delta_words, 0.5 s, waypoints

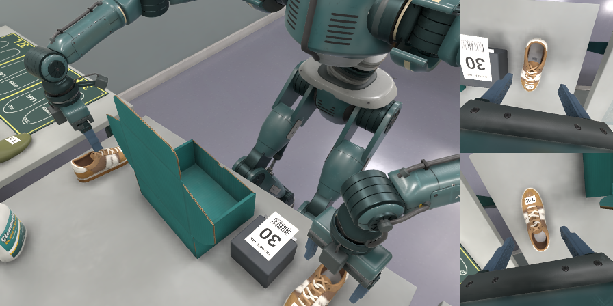R -354 543 600, 8 99 7, 63 1 -77, 88. L 177 542 245, -1 100 -1, 63 0 -78, 87. Base. Camera 666, 0 71 70, 100 0 0

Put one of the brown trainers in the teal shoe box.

R right 4 down 98 away 8 L left 5 down 101 away 7 ccw 1 B500500500
